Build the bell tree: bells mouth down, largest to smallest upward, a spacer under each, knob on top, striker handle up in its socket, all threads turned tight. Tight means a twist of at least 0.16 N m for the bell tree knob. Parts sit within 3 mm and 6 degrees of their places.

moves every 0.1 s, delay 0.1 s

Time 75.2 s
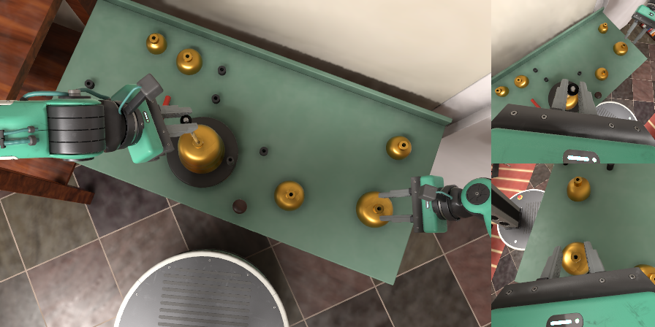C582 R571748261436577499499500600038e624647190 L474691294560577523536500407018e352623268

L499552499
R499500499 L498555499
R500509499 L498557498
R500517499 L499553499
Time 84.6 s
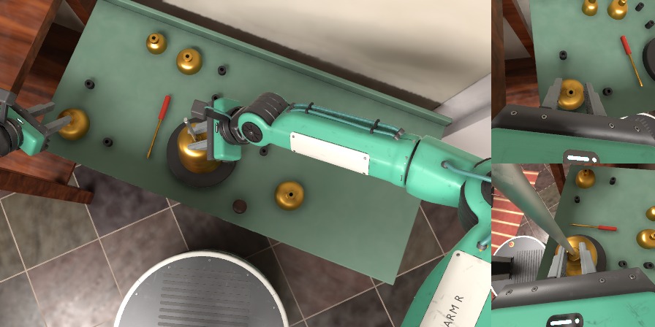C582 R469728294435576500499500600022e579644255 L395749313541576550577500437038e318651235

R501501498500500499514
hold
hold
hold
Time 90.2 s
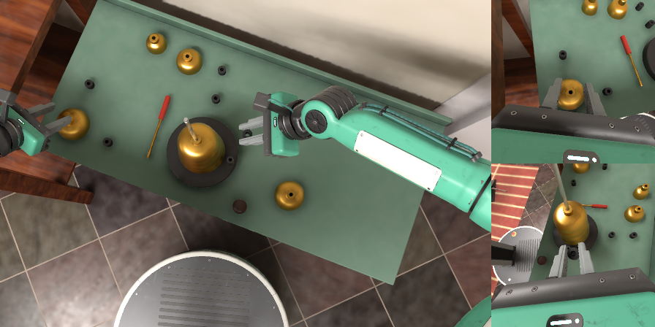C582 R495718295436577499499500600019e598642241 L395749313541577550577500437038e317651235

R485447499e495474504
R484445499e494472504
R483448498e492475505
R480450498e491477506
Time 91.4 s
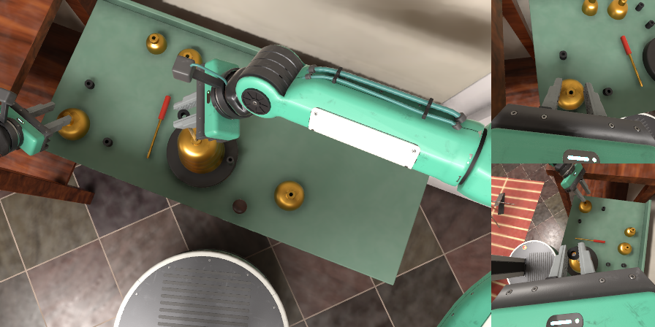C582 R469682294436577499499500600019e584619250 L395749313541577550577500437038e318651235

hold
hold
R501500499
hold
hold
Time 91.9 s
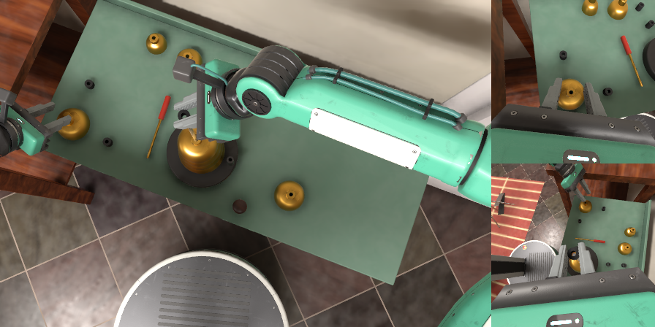C582 R470682294436577499499500600019e584619250 L395749313541577550577500437038e318651235

hold
R501501498
R501503498
R501505498
R501504499
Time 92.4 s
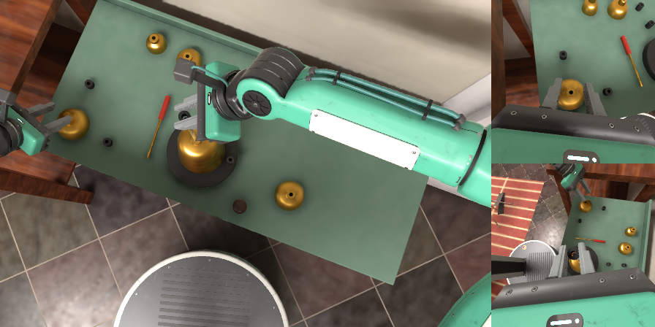C582 R470683294436577499499500600019e584619250 L395749313541577550577500437038e318651235

R501504499
R501504499
hold
hold
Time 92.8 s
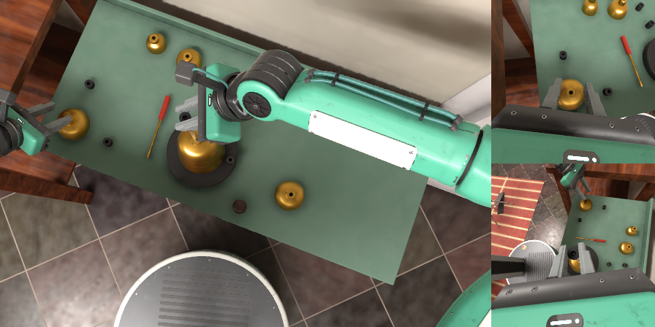C582 R470685294436577499499500600019e584621250 L395749313541577550577500437038e318651235

hold
hold
hold
R501499498
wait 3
R501507499
R501517499
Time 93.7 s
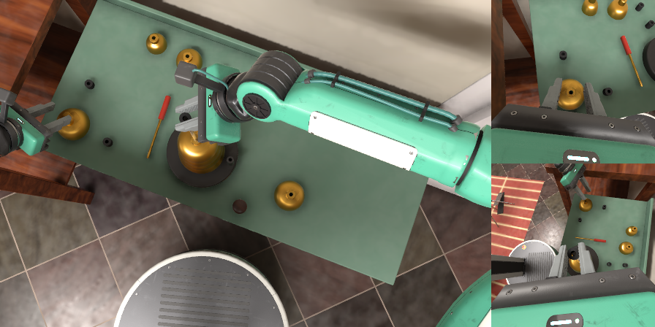C582 R470685294436577499499500600019e585621250 L395749313541577550577500437038e318651235

R501529499e497516505
R501538498e497519505
R501545498e494524507
R501549498e495528506 L501500499
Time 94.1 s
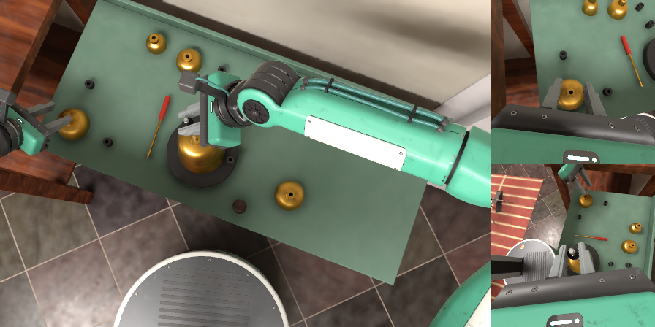C582 R470696294436577499499500600019e584626252 L395749313541577550577500437038e318651235

R501548498e494528506 L502508499
R502545498e494527505 L502517498e503507504
R502537498e494523504 L502520498e507515506
R501528498e495519502 L502520499e507517505
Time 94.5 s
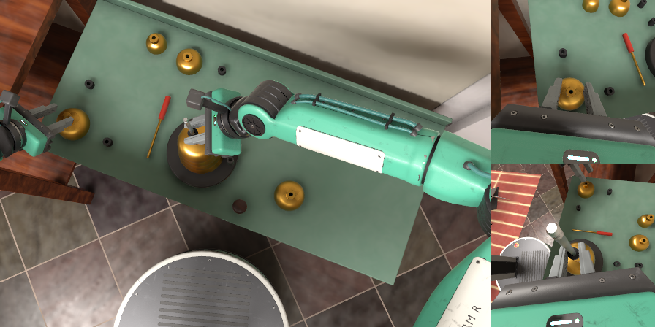C582 R470716294436577499499500600019e581637254 L395753313541577550577500437038e318653235

R501518498e496513502 L502518498e506514504
R501511498e496509502 L501514499
R501505498e498505501 L501507499
Re498503501 L500502499
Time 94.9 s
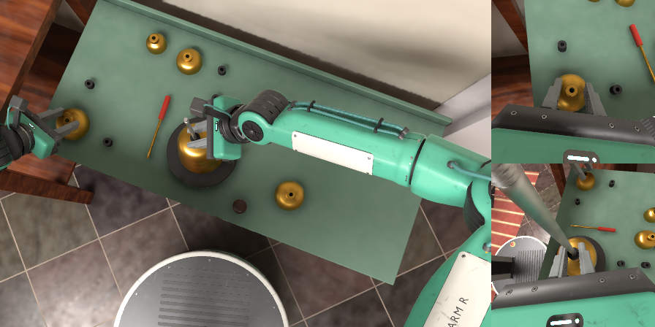C582 R470725294436577499499500600019e580643255 L396760313541577550577500437038e320659236

hold
hold
R501500498500500500517 L501499499500500500462
hold
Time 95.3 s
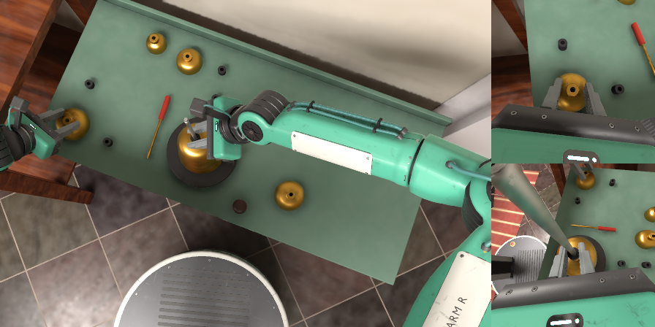C582 R470725294436577499499500600019e580643255 L395761313541576550577500437038e321659236

hold
hold
R503498500 L501497499
R511495500 L501488499
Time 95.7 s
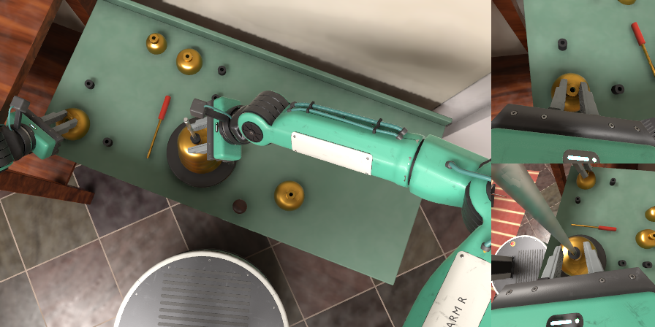C582 R470726294436577499499500600036e580643255 L396761313541577550577500437021e321659237

R521493501 L503476499
R529495509500502500500 L508463497
R531501520500505500500e513507490 L515453495500502500500
R522512535500509500500e500510499 L524450494500505500500
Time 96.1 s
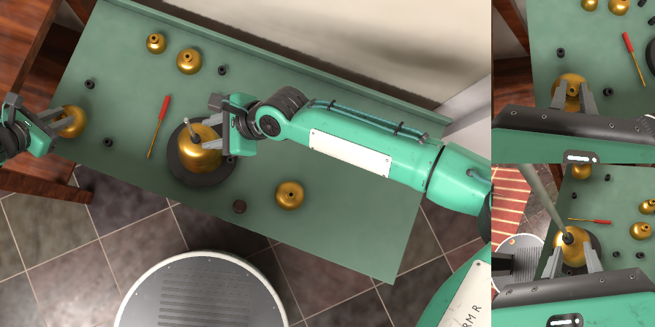C582 R479724297436577501501500600036e585643251 L397751313541577550577500437021e319654236

R510522547500513500500e485516509 L531451493500507500500
R502528551500516500500e476520514 L535454492500508500500
R500529551501516500500e474520514 L535453491500509500500
R500530549501516500500e471523514 L535453490500509500500
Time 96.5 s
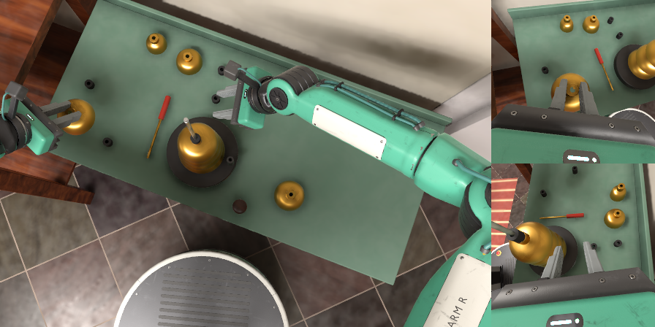C582 R483733316437577512519501598036e582649253 L410731310545577545571500429021e318644237

R499532548501517500500e467526514 L536452490501509500500
R498531547501517500500e464527512 L536452491501508500500
R497532545501516500500e461528511 L535453491500508500500
R497528536501511500500e464527507 L534453491500509500500
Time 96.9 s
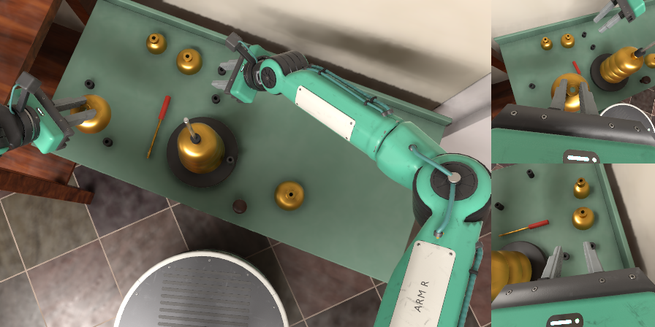C582 R482747337441577526541501591036e569659258 L424711306550577540562500421021e321635241

R497521526501506500500 L535453491500509499500
R499511513 L536452490500509499500
R500503503500502500500 L535454490500508500500e517478516
L536453490501508500500e519476516
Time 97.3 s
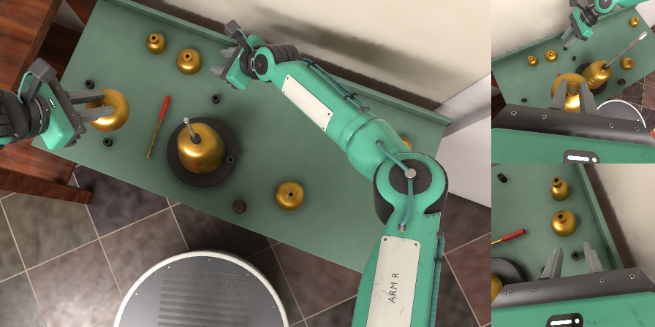C582 R481755346443576531548500588036e558668260 L438692303555577532551500414021e325626246

L538455490501508500500e523476518
L541464489500508500500e526481521
L545473489500508500500e532484525
L546487489500506500500e533489526
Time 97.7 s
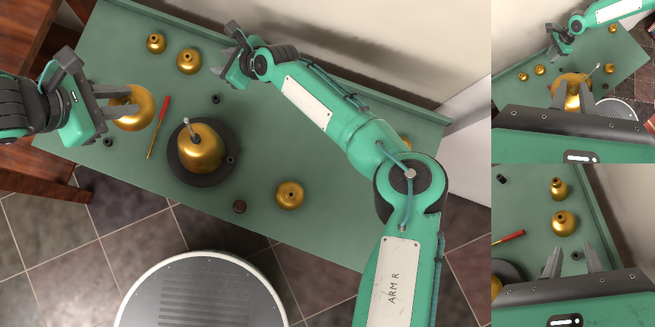C582 R481755346444577531549500587036e558668260 L454676299558577526541500409021e334616253

L546496489500504499500e536492526
L539502489
L529502492
L515501495
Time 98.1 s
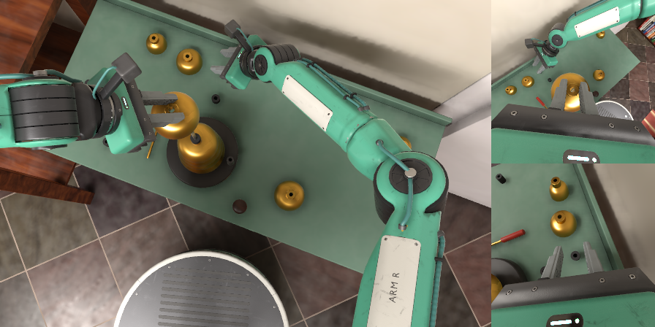C582 R481755346444576531549501587036e558668260 L472675295560577523536500407021e348612263

L505499497
hold
hold
hold
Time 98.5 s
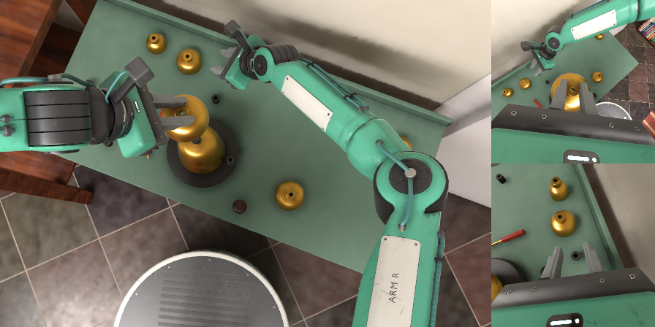C582 R481755346444577531549500587036e558668260 L474675294560576523536500407021e352612266

hold
R500499499
R499498499
hold
R500498499
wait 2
L500505499
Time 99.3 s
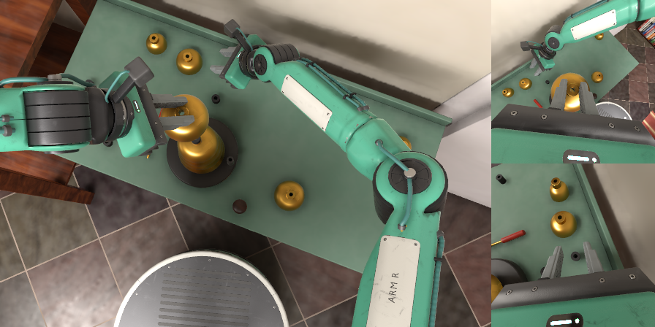C582 R481755346444577531549500587036e558668260 L474675294560576523536500407021e352612266

L500511499
L501515499
L501515499
L500512498e503505503
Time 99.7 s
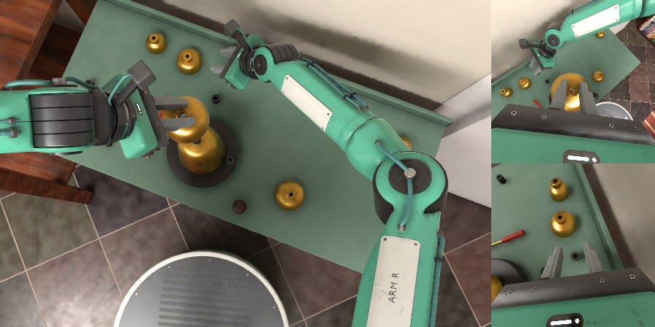C582 R481755346444577531549500587036e558668260 L474679294560576523536500407021e352614266

L500509498
L500506498
L500505499
L500502499
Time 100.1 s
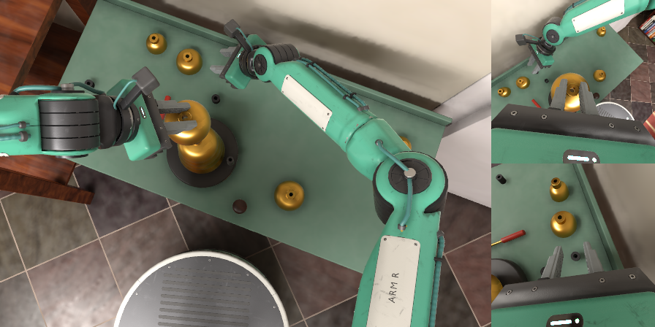C582 R481755346444576531549500587036e558668260 L474684294560577523536500407021e353616267

hold
hold
L500509498
L500521498
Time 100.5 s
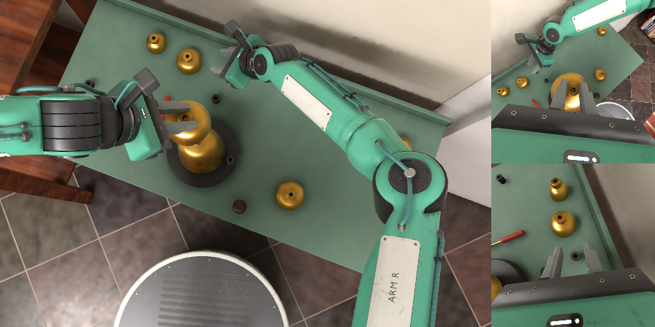C582 R481755346444577531549501587036e558668260 L474685294560576523536500407021e353617268

L500535499500501500500
R500501499 L500544500e508528508
R500508499 L500550499e506532507
R500517498 L500551498e506537506
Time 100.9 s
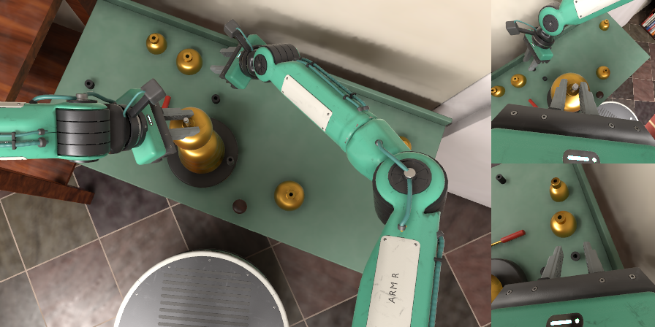C582 R481755347444577531549500587036e557668260 L474699295560577522535500406021e354626270

R500521497 L500545498e505532505
R499519498 L500534499
R499518498 L500523498
R500514498 L500513499
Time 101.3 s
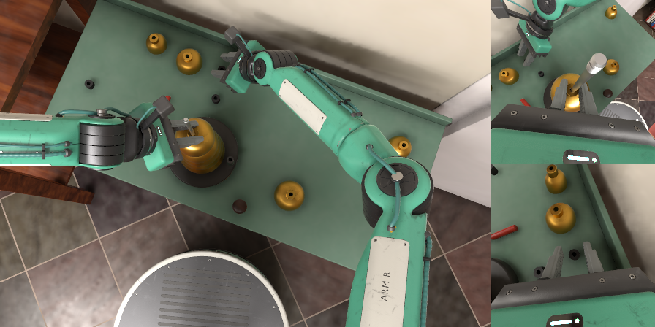C582 R481763346444577531549501587036e554675259 L474718295560577522535500406020e356639272

R501507499 L500505499
hold
hold
R500499499501500499464 L500501498500500501516
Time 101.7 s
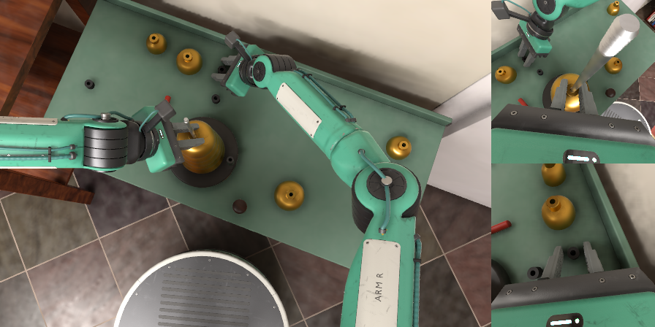C582 R481767346444576531549501587036e552678258 L474721295561576523535500406020e356642272

hold
R500498499500500500500 L501500499500500500500
hold
R500497498 L499498498
